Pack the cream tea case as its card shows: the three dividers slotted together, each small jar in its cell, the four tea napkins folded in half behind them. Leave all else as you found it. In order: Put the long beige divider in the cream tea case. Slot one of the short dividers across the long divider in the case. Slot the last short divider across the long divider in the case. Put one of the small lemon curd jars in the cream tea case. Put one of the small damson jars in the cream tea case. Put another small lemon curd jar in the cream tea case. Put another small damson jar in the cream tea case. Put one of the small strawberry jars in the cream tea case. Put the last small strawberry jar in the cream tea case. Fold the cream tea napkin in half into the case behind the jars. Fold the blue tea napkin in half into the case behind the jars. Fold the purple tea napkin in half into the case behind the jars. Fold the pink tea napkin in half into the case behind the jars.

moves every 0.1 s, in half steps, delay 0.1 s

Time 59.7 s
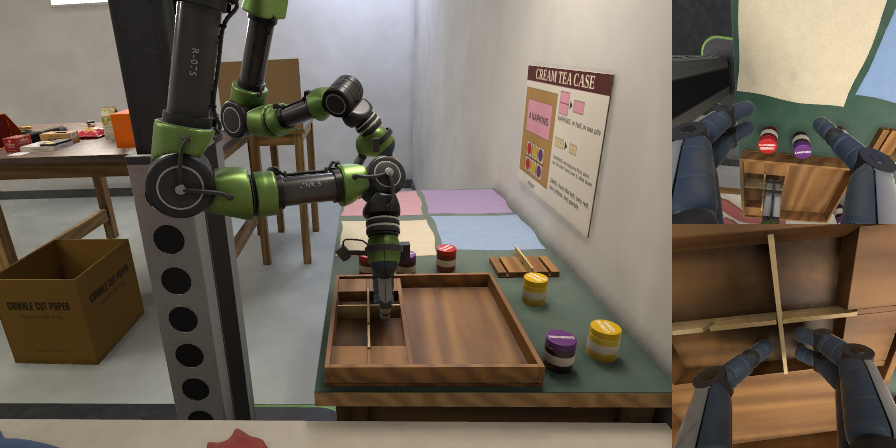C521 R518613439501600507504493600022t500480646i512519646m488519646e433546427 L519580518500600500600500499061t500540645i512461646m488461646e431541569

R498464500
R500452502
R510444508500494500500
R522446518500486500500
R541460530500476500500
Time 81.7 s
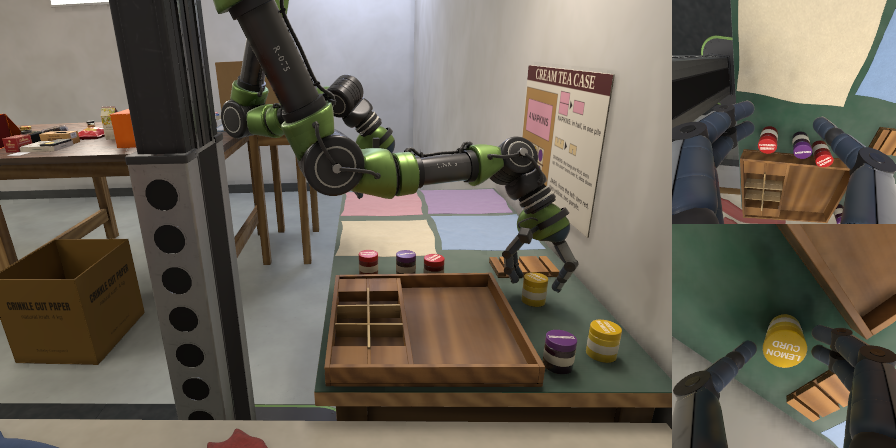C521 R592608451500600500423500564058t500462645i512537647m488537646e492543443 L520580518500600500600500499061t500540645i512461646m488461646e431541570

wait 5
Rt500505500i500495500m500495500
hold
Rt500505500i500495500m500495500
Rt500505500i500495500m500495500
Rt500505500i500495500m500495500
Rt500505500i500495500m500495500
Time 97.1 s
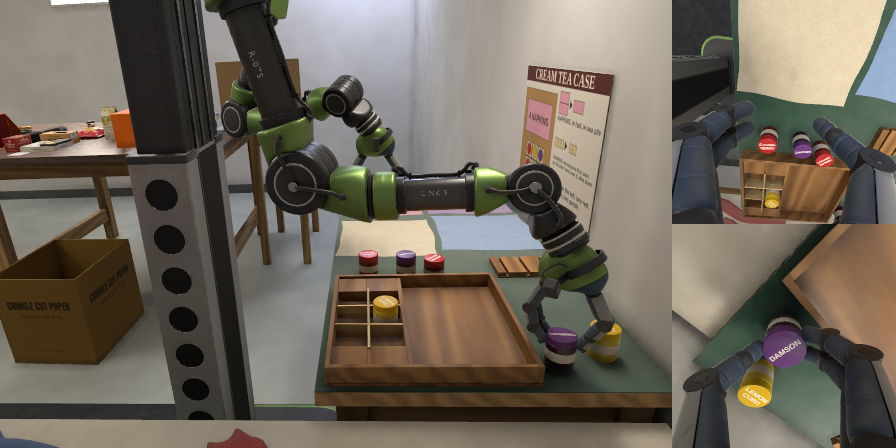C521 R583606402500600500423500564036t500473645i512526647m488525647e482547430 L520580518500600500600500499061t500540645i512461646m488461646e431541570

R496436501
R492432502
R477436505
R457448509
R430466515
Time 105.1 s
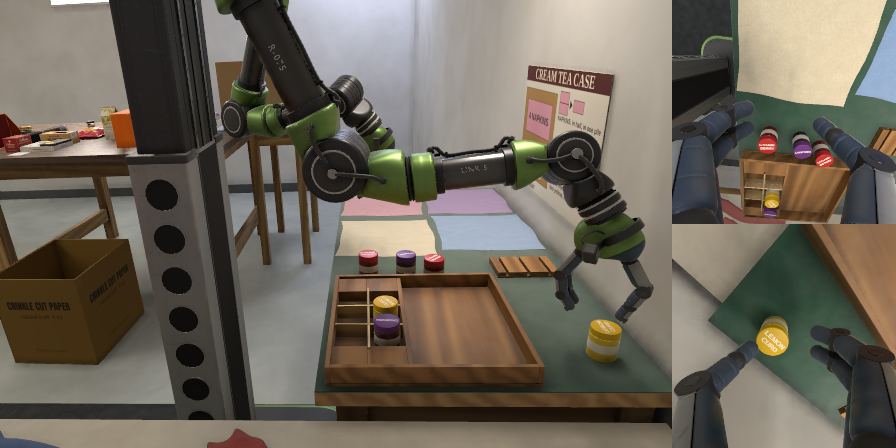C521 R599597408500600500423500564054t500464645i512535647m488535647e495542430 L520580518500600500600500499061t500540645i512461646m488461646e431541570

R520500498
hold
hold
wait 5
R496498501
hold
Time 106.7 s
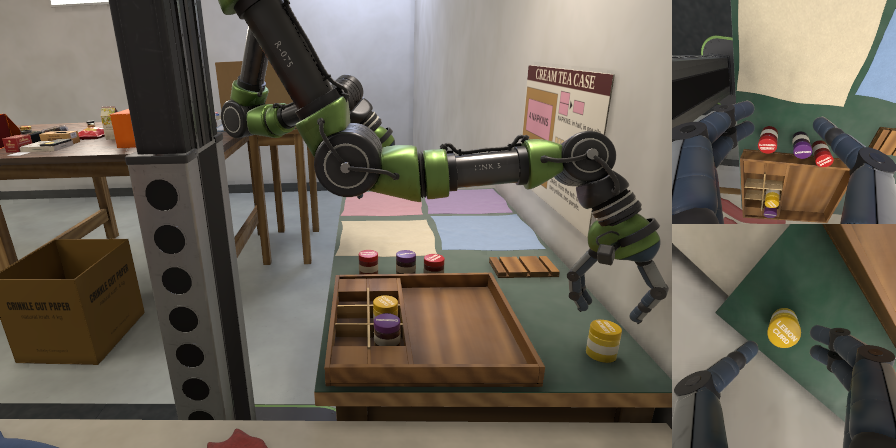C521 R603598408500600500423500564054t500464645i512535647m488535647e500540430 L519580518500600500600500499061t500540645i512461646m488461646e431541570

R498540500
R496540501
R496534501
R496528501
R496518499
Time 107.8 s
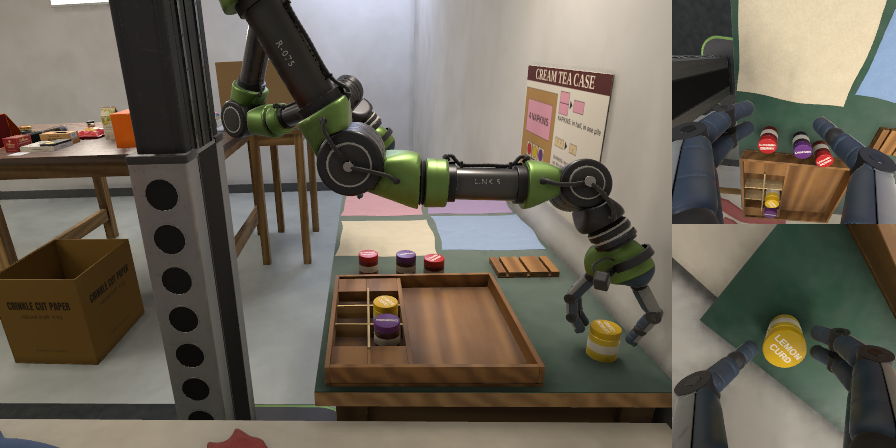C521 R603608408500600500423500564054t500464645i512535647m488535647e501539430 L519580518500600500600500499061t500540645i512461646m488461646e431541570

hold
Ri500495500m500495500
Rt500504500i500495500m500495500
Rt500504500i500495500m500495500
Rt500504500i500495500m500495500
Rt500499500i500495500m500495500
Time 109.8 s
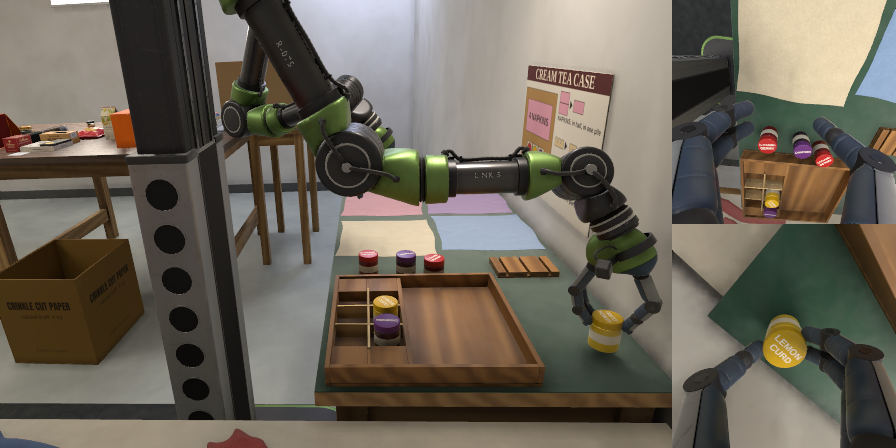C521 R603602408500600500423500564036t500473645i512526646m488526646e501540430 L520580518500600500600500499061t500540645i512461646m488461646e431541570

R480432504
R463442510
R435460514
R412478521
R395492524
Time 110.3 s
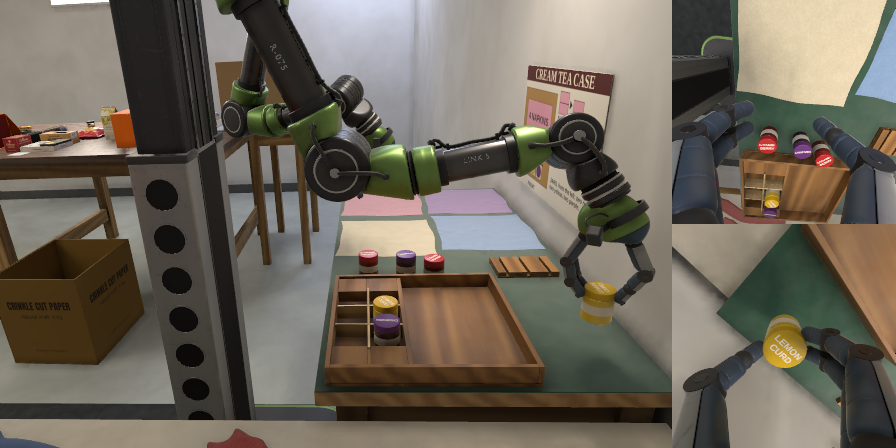C521 R595590410501600500423501564036t500473645i512526646m488526646e493543431 L520580518500600500600500499061t500540645i512461646m488461646e431541570

R385498526
R381500527
R379502528
R379502528
R377502528
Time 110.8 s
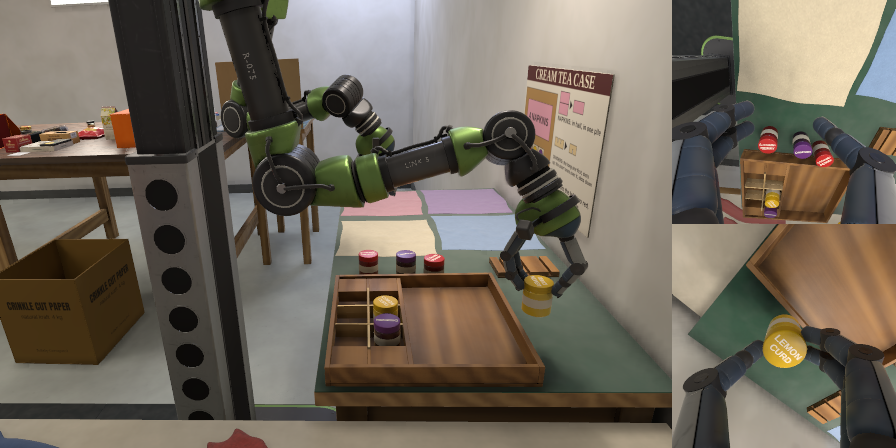C521 R575590415501600500423501564036t500473645i512526646m488526646e475548434 L519580518500600500600500499061t500540645i512461646m488461646e431541570

R379502528
R377502528
R379502528
R380500530
R379500528
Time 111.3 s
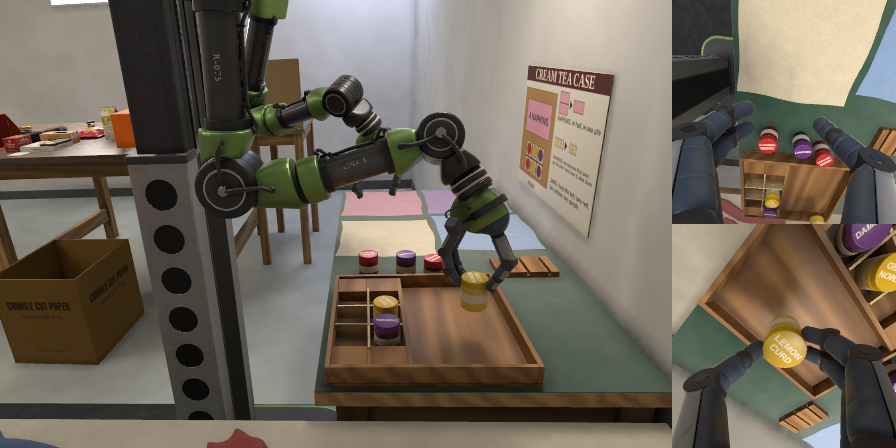C521 R551590420501600500423501564036t500473645i512526646m488526646e452549436 L519580518500600500600500499061t500540645i512461646m488461646e431541570

R379500528
R379502528
R379502528
R379502528
R381502527
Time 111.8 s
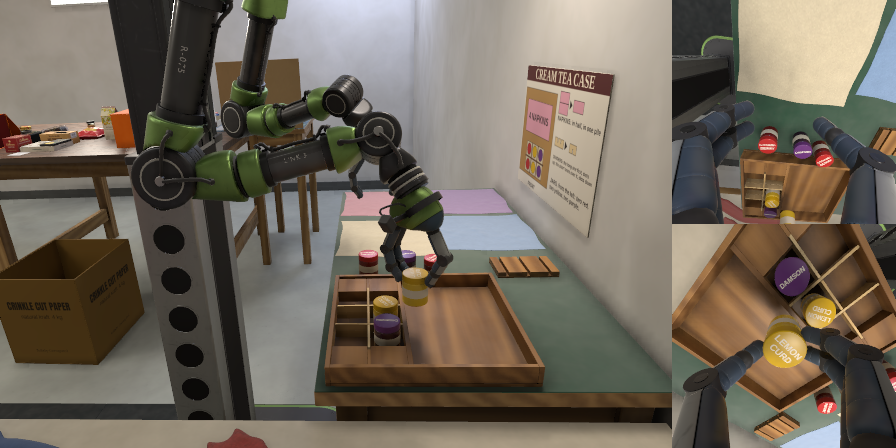C521 R527590426501600500423501564036t500473645i512526646m488526646e427544434 L519580518500600500600500499061t500540645i512461646m488461646e431541569

R387502526
R397502524
R412506521
R428512517
R449522511
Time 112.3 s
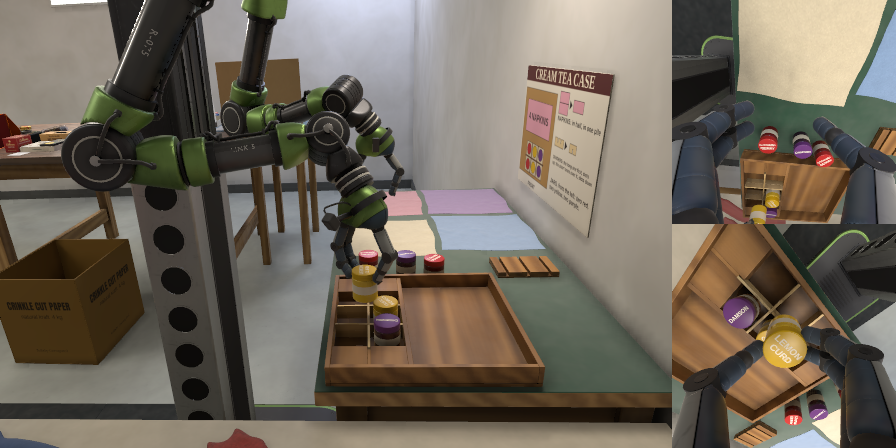C521 R507590430501600500423501564036t500473645i512526646m488526646e407533425 L519580518500600500600500499061t500540645i512461646m488461646e431541569

R467532507
R483538506
R491540504
R497538503
R497534503
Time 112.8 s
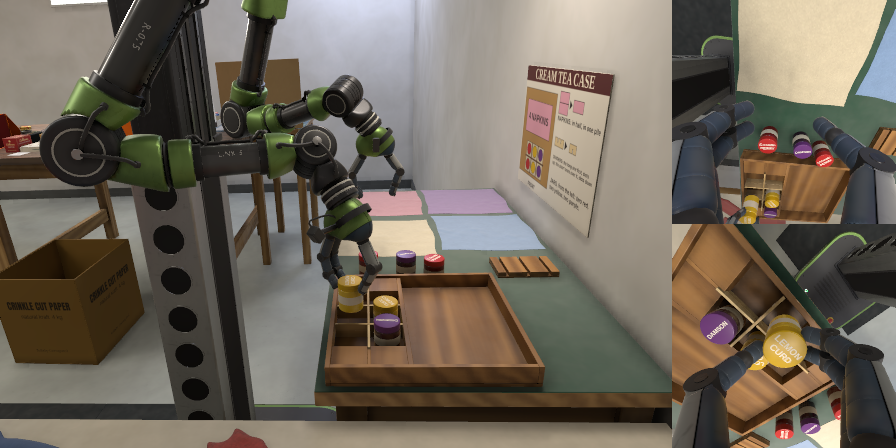C521 R502597431500600500423500564036t500473645i512525646m488526646e403530419 L519580518500600500600500499061t500540645i512461646m488461646e432541569

R496532501
R497532503
R496532501
R497532503
R497530503
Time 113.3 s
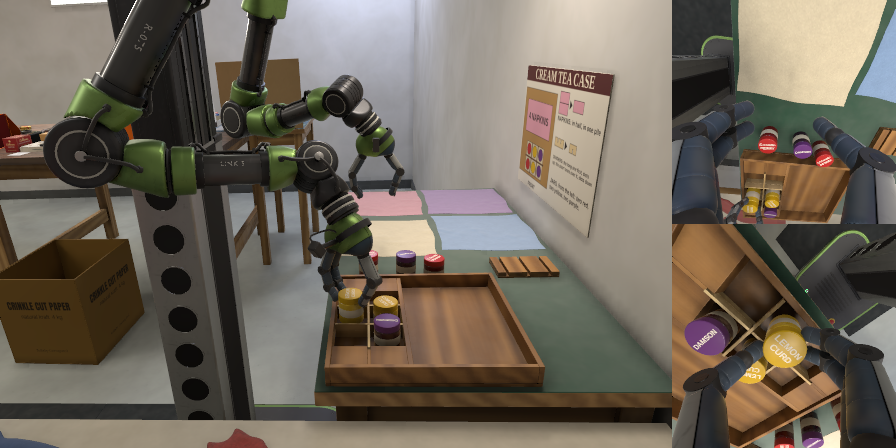C521 R502603431500600500423500564036t500473645i512525646m488526646e404530419 L519580518500600500600500499061t500540645i512461646m488461646e432541569

R498526502
R498518500
R498510500
hold
hold
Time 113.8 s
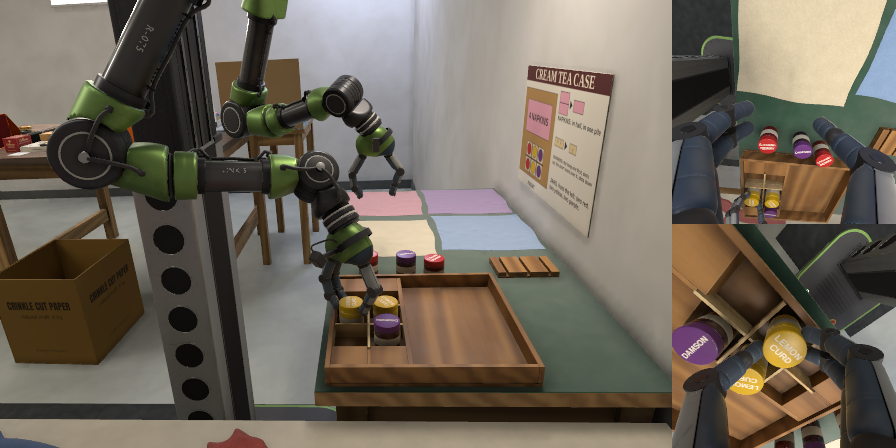C521 R502606431500600500423500564036t500473645i512525646m488526646e405531420 L519580518500600500600500499061t500540645i512461646m488461646e431541569

Rt500509498i500492498m500492498
Rt500503499i500497499m500497499
Rt500499500i500501500m500501500
Rt500498500i500502500m500502500
Rt500497500i500503500m500503500
Rt500496500i500504500m500504500
Rt500495500i500506500m500506500
Rt500497500
Rm500503500
hold
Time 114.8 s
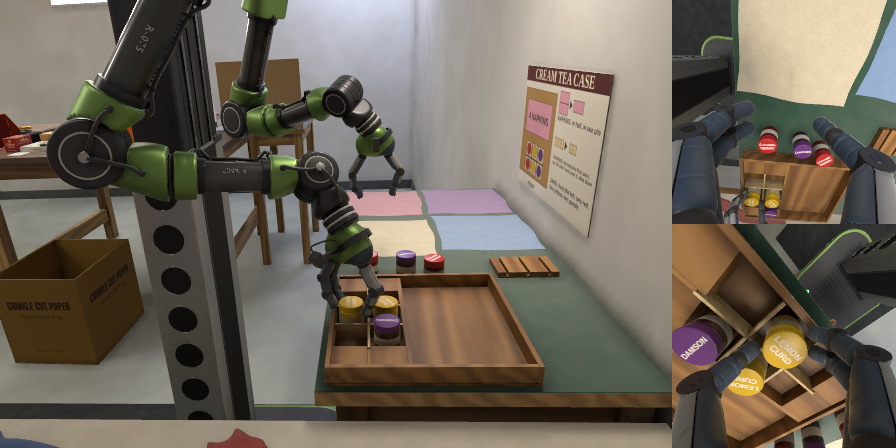C521 R502607431500600500423500564050t500466645i512533646m488533646e405531420 L519580518500600500600500499061t500540645i512461646m488461646e432541569

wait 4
R497504503
R497504505
hold
hold
hold
R496492501 L496502501
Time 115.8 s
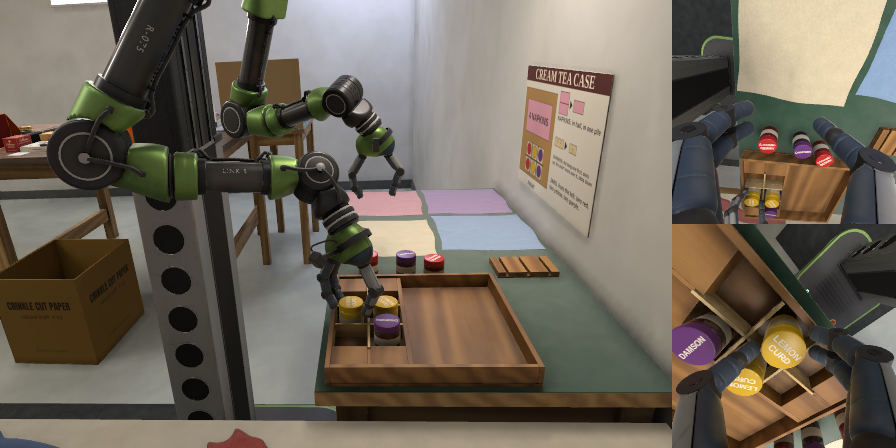C521 R502607432500600500423500564050t500466645i512533646m488533646e405531419 L519580518500600500600500499061t500540645i512461646m488461646e431541569

R496482501 L497502503
R497466503 L499502504
R499454504500498500500 L499502506
R505450515500492500500 L502502508500498500500
R514452528500484500500 L502502510
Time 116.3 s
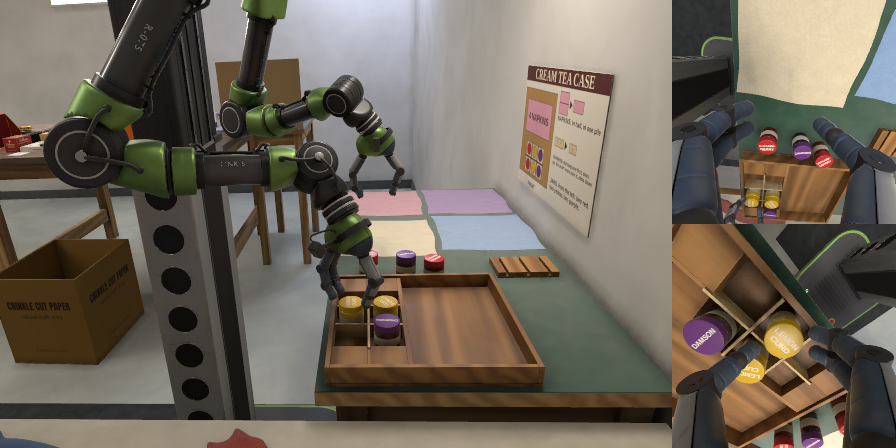C521 R502600432500600500422500563050t500466645i512533646m488533646e404530418 L520580519500600500600500499061t500540645i512461646m488461646e431541569

R524468548500476500500 L502502512
R534484562500468500500 L502502512
R540496575500460500500 L503502514500498498500
R544502581500456500500 L503502516
R544502585500456500500 L504502520500496500500
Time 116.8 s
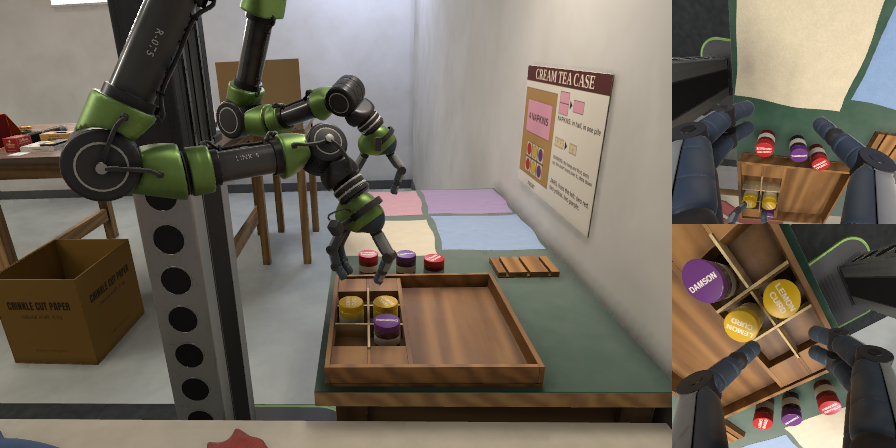C521 R508596442500600500412500547050t500466645i512533646m488533646e411534413 L521580521500600500600500500061t500540645i512461646m488461646e429541567

R544504585500456500500 L506502519
R544504585500456500500 L507502521
R546504584500454500500 L507502521500498500500
R546504584502454500500 L506502519
R547502586502454500500 L506502517
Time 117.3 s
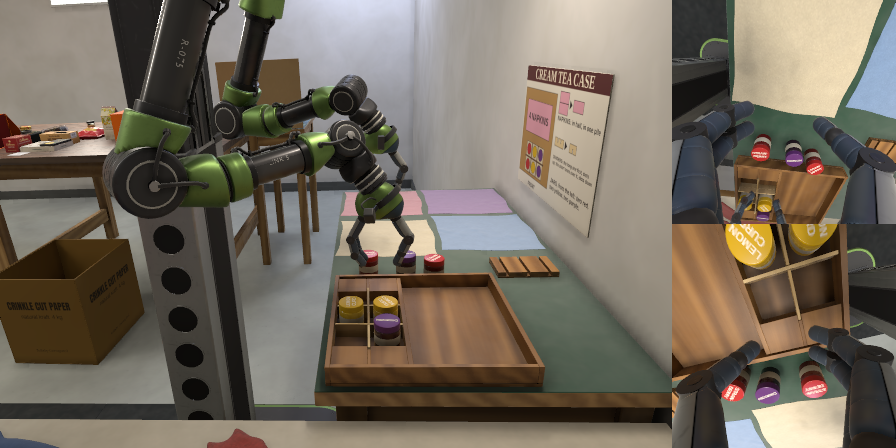C521 R518596458500600499402500518050t500466645i512533646m488533646e426540412 L523580525500600500600500502061t500540645i512461646m488461646e427540564

R546502584502454500500 L503502516500498498500
R546502582500456500500 L503502514
R543502579500458500500 L503502514
R540502573502462500500 L502500512502498500500
R534502562502468500500 L502500510
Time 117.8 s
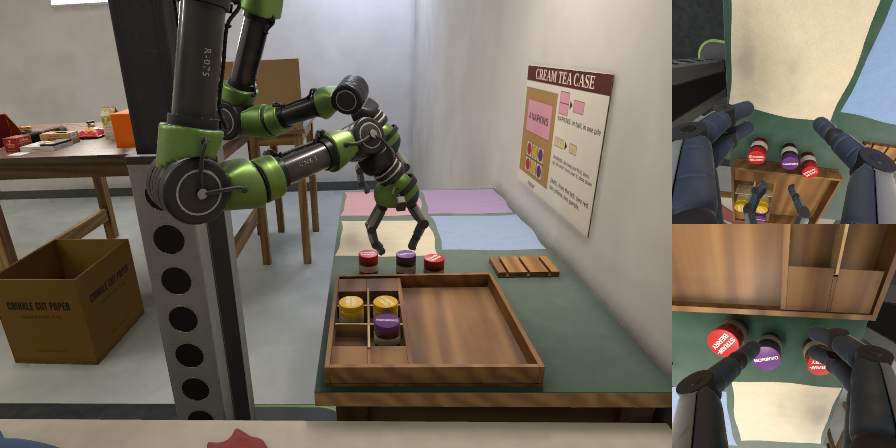C521 R528597475500600499401500487050t500466645i512533646m488533646e438546419 L524580529500600499600500503061t500540645i512461646m488461646e425540562

R527502551502472500500 L502502508
R518502539502478500500 L499502506500498500500
R512502526500484500500 L499502504
R505502515
hold
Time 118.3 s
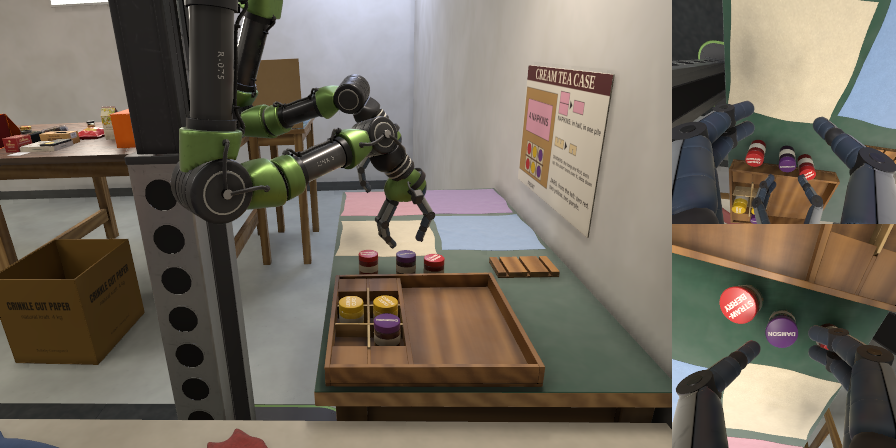C521 R533597483500600500404500471050t500466645i512533646m488533646e446548425 L525580530500600500600500504061t500540645i512461646m488461646e425540560

hold
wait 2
R498510500
R498520500
R498530500
R498538500
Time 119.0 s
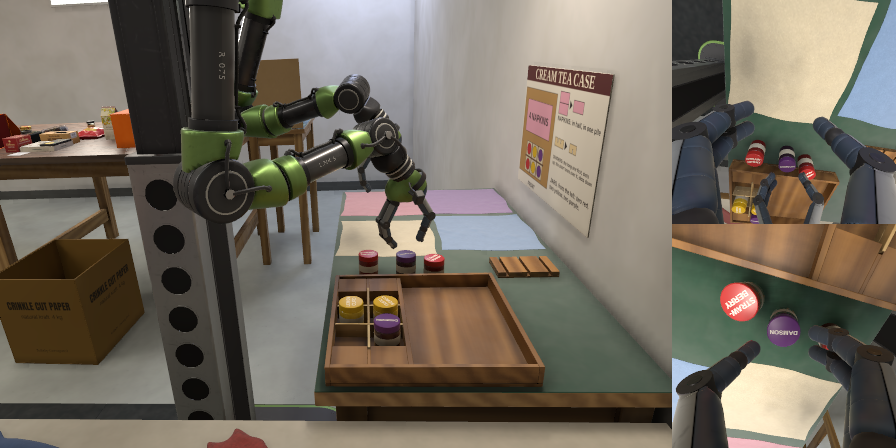C521 R533598484500600499405500470050t500466645i512533646m488533646e447548425 L525580530500600500600500504061t500540645i512461646m488461646e425540560

R498542498
R498542498
R498538498
R498532500
hold
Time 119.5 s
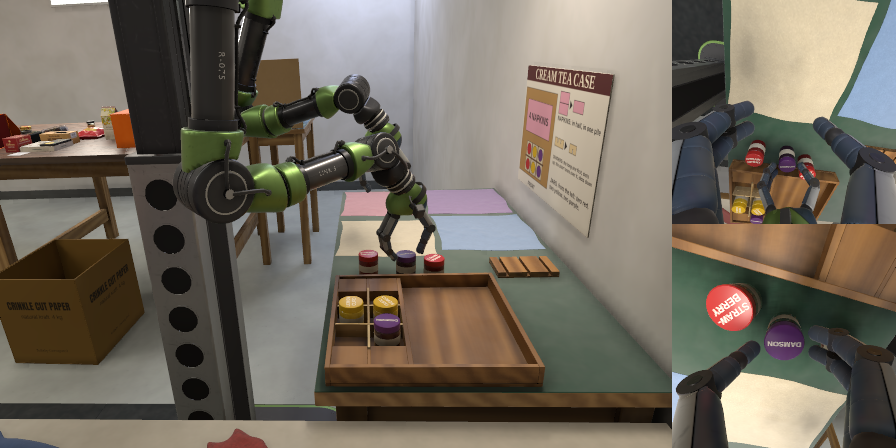C521 R533605484500600499405500470050t500466645i512533646m488533646e446548425 L525580530500600500600500504061t500540645i512461646m488461646e425540560

R498512500
hold
hold
hold
hold
hold
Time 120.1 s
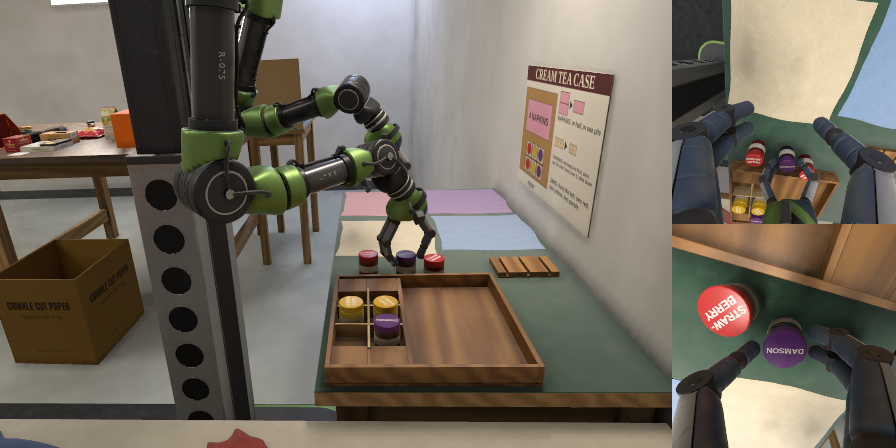C521 R534608484500600500405500470050t500466645i512533646m488533646e447548425 L525580530500600500600500504061t500540645i512461646m488461646e425540560

Rt500504500i500495500m500495500
hold
Rt500504500
Rt500504500i500495500m500495500
Rt500504500i500495500m500495500
Rt500504500i500495500
Rt500501500i500499500m500499500
Rt500506499i500495499m500495499
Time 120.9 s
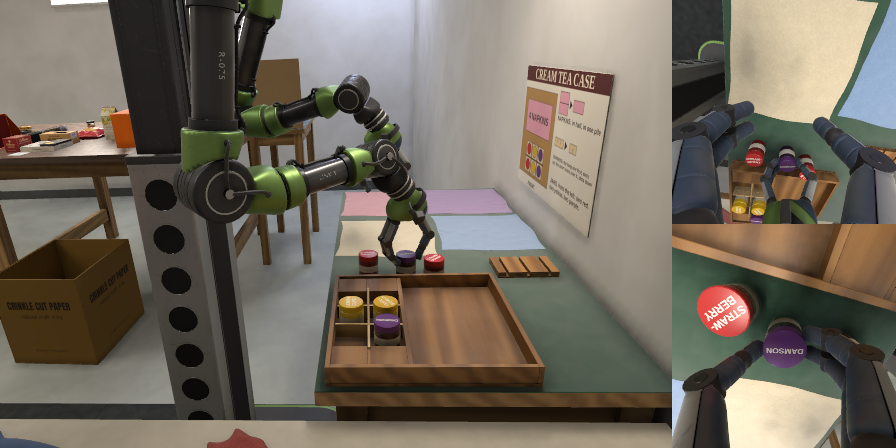C521 R534608484500600499405500470037t500472645i512526647m488526647e447548425 L525580530500600500600500504061t500540645i512461646m488461646e425540560

Rt500511497i500492498m500491498
Rt500513496i500490497m500490497
Rt500513496i500489497m500489497
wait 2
R496496501 L496498499
R496484501e510484510 L498484498e520492488
R496464501e510466510 L498466498e520474488
R496446501e511450512 L498448498e522458487
R496436501e511446512 L496438499e522454487
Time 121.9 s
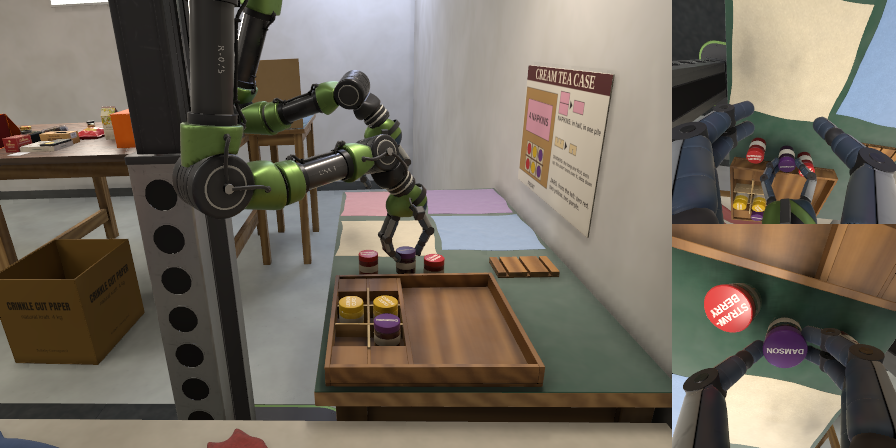C521 R534605484500600500405500470036t500473645i512526646m488526646e446546425 L525577530500600500600500504061t500540645i512461646m488461646e425538560

R496436501e511446512 L496436499e522454487
R498444500e511446512 L496444499e520454488
R498460500e511454512 L498462498e518460488
hold
hold
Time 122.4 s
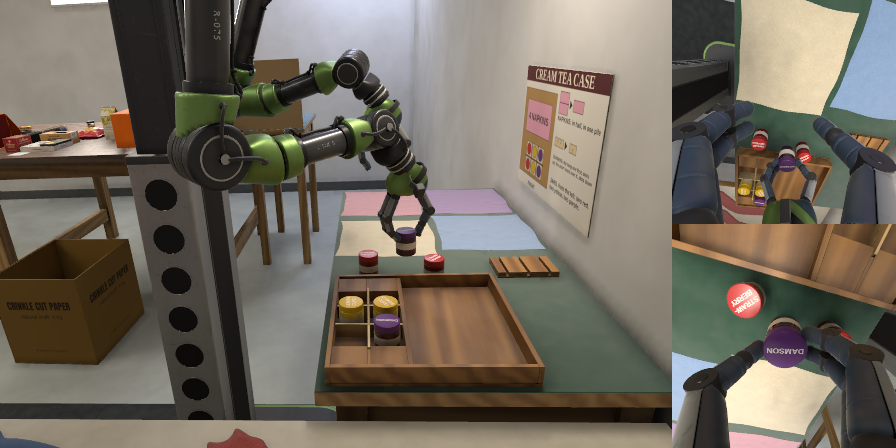C521 R533593484500600500405500470036t500473645i512526646m488526646e446535425 L525566530500600500600500504061t500540645i512461646m488461646e425527560

hold
hold
R492498491500502500500
R488498482500506500500
R481496467500512500500
R474494454500516500500
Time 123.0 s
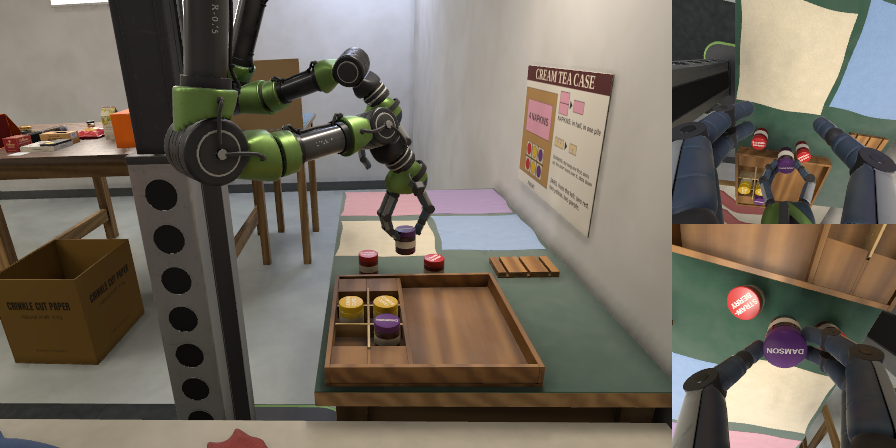C521 R533592482500600500404500472036t500473645i512526646m488526646e445533424 L525565530500600500600500504061t500540645i512461646m488461646e425525560

R466492438500522500500
R460490427500528500500
R455490413500534500500
R451492406500538500500
R451494404500542498500
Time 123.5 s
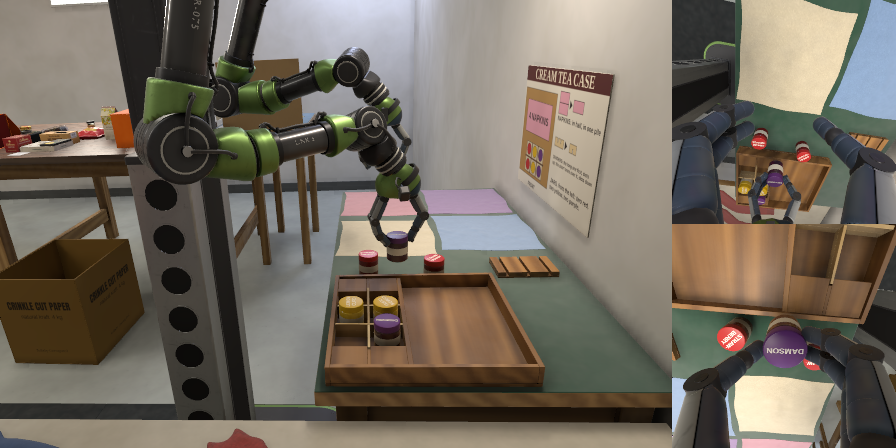C521 R526591469500600500401500489036t500473645i512526646m488526646e436530419 L525565530500600500600500504061t500540645i512461646m488461646e425525560

R451498406500544498500 L496502499
R452500408498546498500
R452502408498546500500
R452500410498546500500
R452500410498546500500
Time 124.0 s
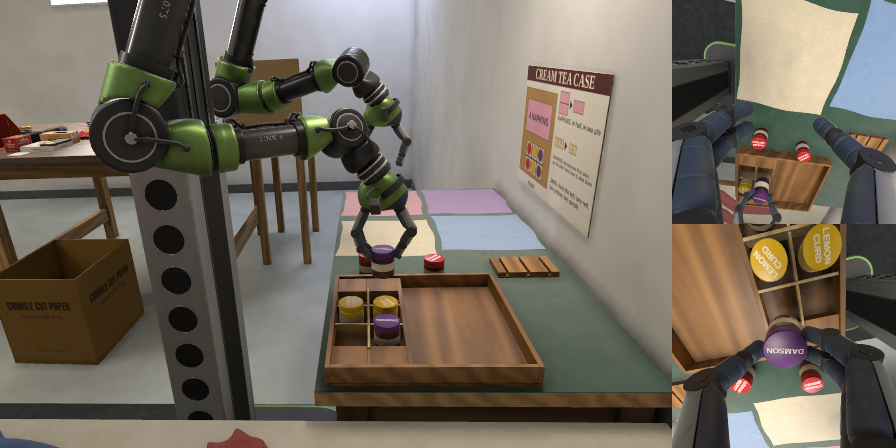C521 R517590450500600500402500519036t500473645i512526646m488526646e421525416 L525565530500600500600500504061t500540645i512461646m488461646e425525560

R452500410500546500500
R452502410498546500500
R452502410498544500500
R453502412498544500500
R456502417498540498500
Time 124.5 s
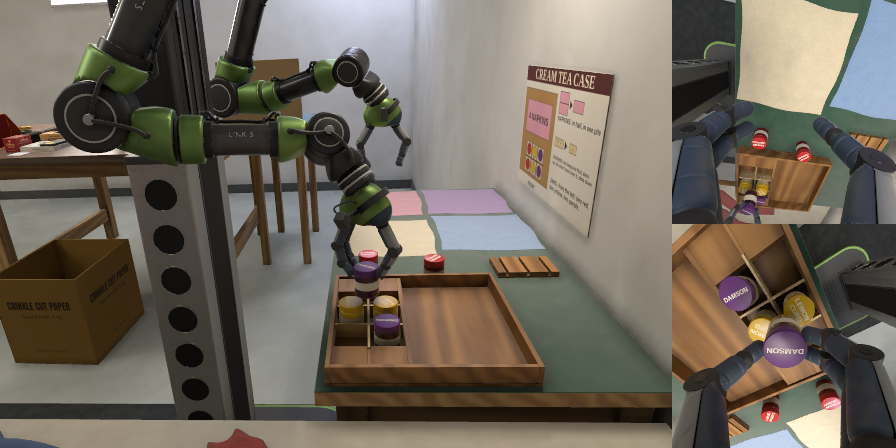C521 R508590430500600500414500551036t500473645i512526646m488526646e406518429 L525565530500600500600500504061t500540645i512461646m488461646e425525560

R461502424500538498500
R468506437498530500500
R473514449498524500500
R480524465498516500500
R487534478500510500500
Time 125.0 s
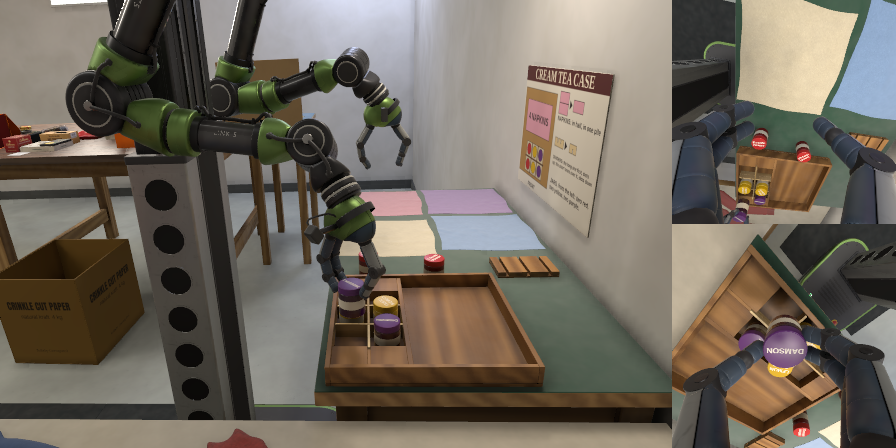C521 R502591418500600500426500567036t500473645i512526646m488526646e404516444 L525565530500600500600500504061t500540645i512461646m488461646e425525560

R494538489
R497538495
R497536497
R496534499
R496532499
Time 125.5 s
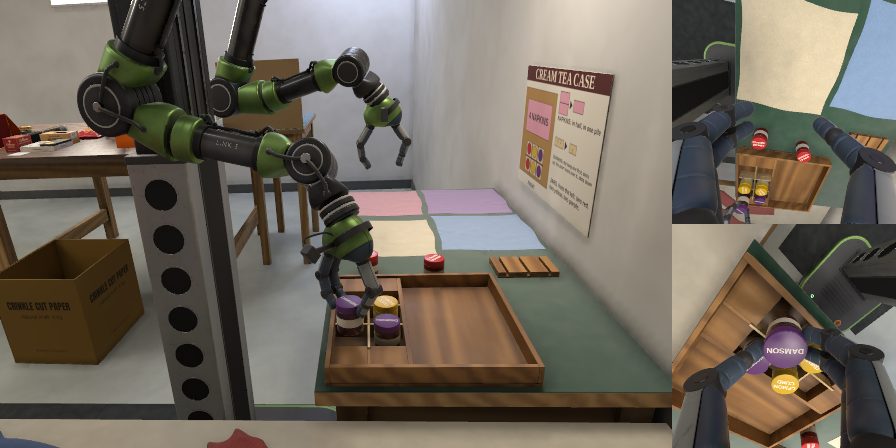C521 R501598416500600500428500569036t500473645i512526646m488526646e406517448 L525565530500600500600500504061t500540645i512461646m488461646e425525560

R496532499
R498532498
R498532498
R498528498
R498526498
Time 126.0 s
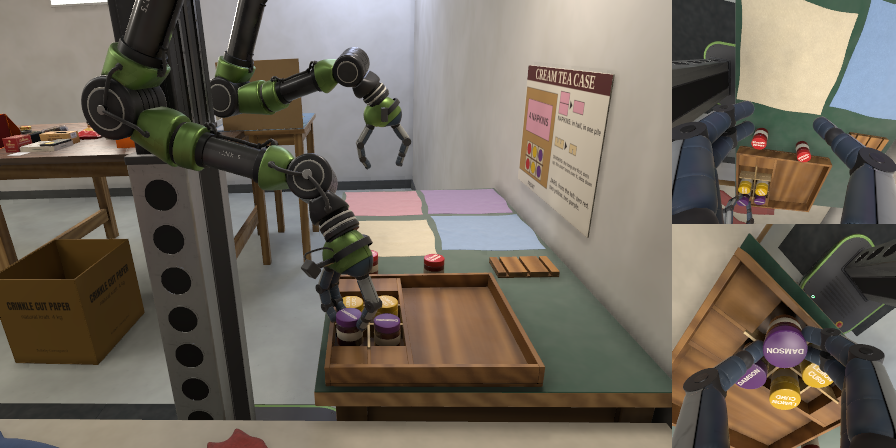C521 R501605416500600500428500569036t500473645i512526646m488526646e408518448 L525565530500600500600500504061t500540645i512461646m488461646e425525560

hold
hold
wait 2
R498504500t500506499i500494499m500495499
Rt500501500i500500501m500500501
Rt500499500i500502500m500502500
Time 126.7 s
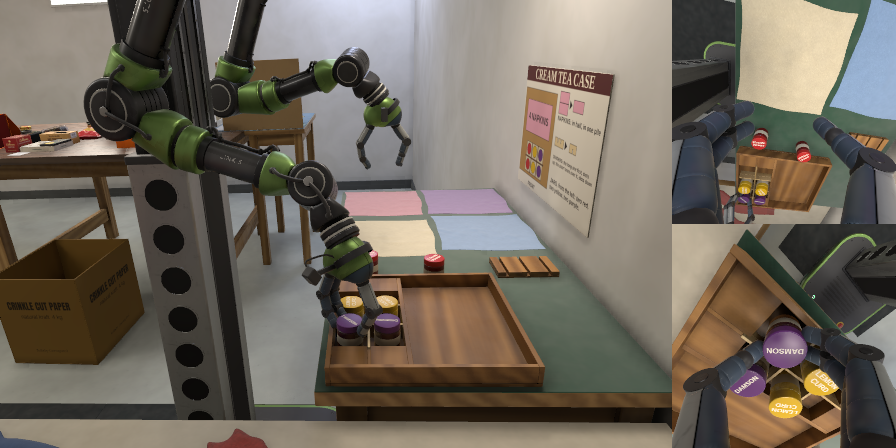C521 R501607416500600500428500569036t500473645i512526646m488526646e408519448 L525565530500600500600500504061t500540645i512461646m488461646e425525560

Rt500497500i500503500m500503500
Rt500496500i500504500m500504500
Ri500503500
R498502498i500503500m500503500
hold
Rt500499501
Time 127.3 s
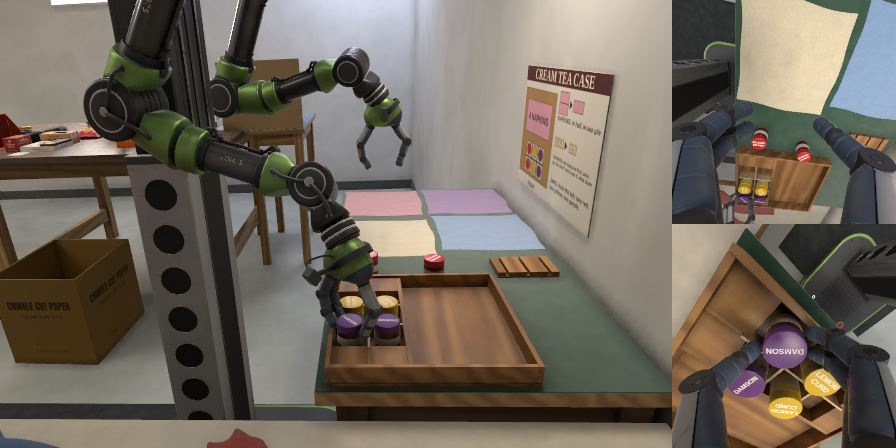C521 R501607416500600500428500569046t500468645i512532647m488532647e408519447 L525565530500600500600500504061t500540645i512461646m488461646e425525560

hold
Rt500499500
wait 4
R497502497
hold
hold
hold
R498492498t500499500i500501500m500501500
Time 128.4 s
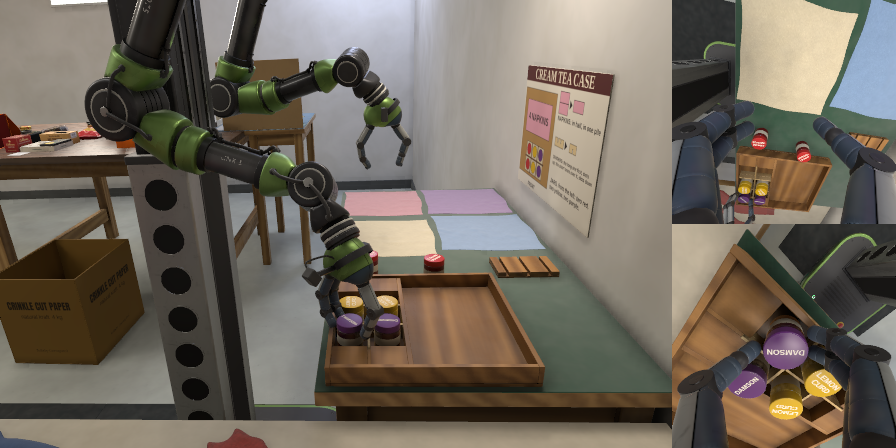C521 R501607416500600500428500569048t500467645i512532647m488532647e409519448 L525565530500600500600500504061t500540645i512461646m488461646e425525560

R498482498
R498464498
R498452500
R507448513500498500500
R519454531500494500500
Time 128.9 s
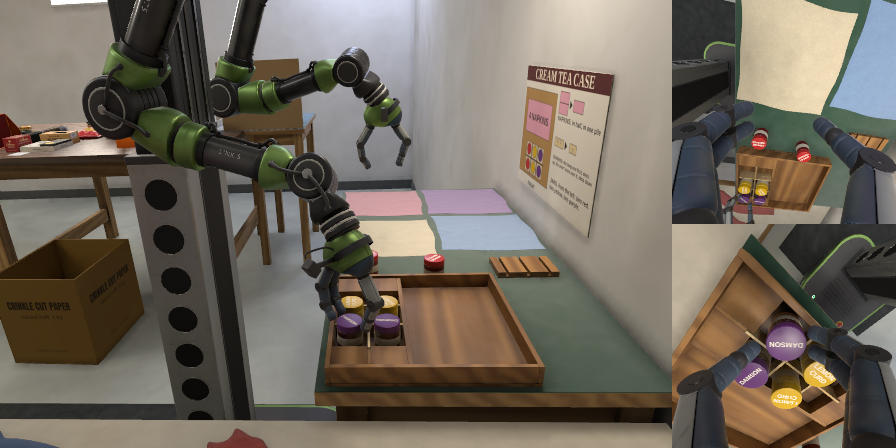C521 R501602416500600500428500569049t500466645i512533647m488533647e407518448 L525565530500600500600500504061t500540645i512461646m488461646e425525560

R534470552500490500500
R548486572500486500500
R559496586500484500500
R565502595500480500500
R568504600500478500500
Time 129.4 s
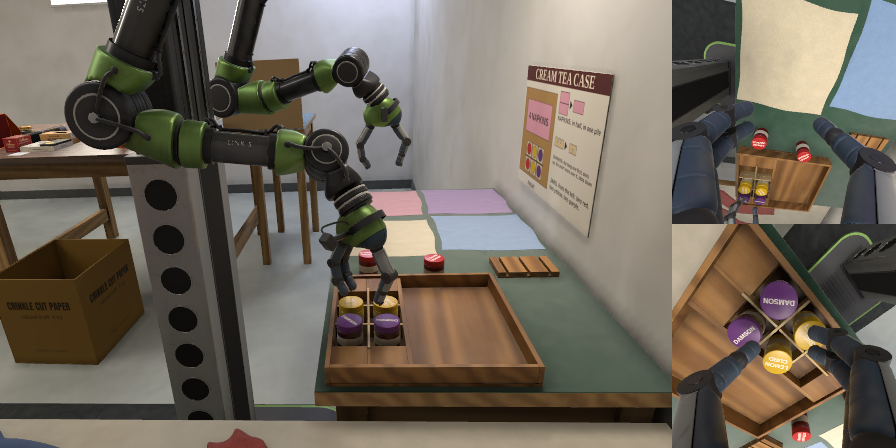C521 R508596426500600500423500564049t500466645i512533647m488533647e409520431 L525565530500600500600500504061t500540645i512461646m488461646e425525560

R569504602500476500500
R571504602502474500500
R570504600502474500500
R572504599502472500500
R572504597500472500500
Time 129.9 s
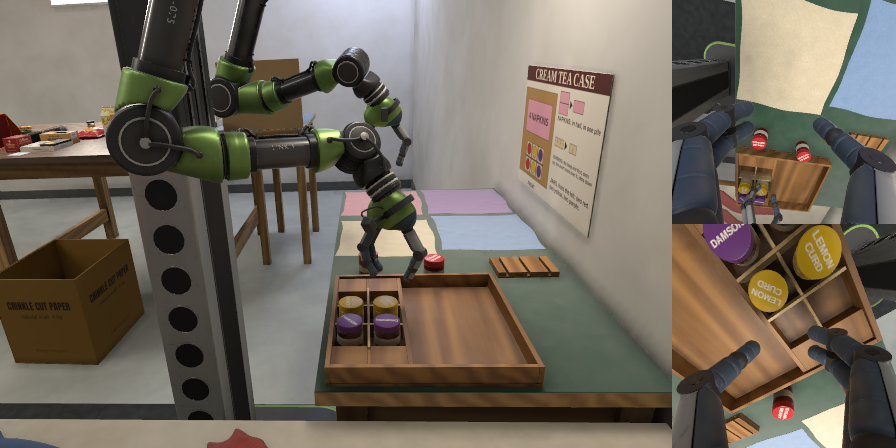C521 R524597447500600499413500549049t500466645i512533647m488533647e430529422 L525565530500600500600500504061t500540645i512461646m488461646e425525560

R572502597500472500500
R571502595502472500500
R568502590502474500500
R563502583502476500500
R554502572500480500500
